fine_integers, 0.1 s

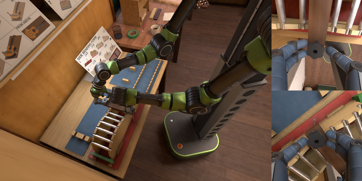R 671 -56 1022, -5 -3 -100, -87 -48 6, 37, tips 0 -27 145, 12 27 147, -12 27 146. L 521 32 1022, 3 5 -100, -52 -85 -6, 37, tips 0 28 145, 12 -27 147, -12 -26 146. Base. Camera 483 480 1846, -1 -56 -83, -98 17 -10
67060,-5635,102241,26615,-15745,-471,3695,0,-2744,14486,1152,2671,14655,-1151,2651,14648,52078,3197,102232,-29708,8367,-203,3732,0,2770,14499,1152,-2743,14658,-1151,-2602,14573,0,0,0

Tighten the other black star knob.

67151,-5645,102297,29959,-7542,-224,3879,0,-2865,14543,1152,2750,14652,-1152,2742,14643,52111,3272,102216,-30869,-413,13,3732,0,2814,14499,1152,-2698,14648,-1152,-2528,14634,-2,6,-1
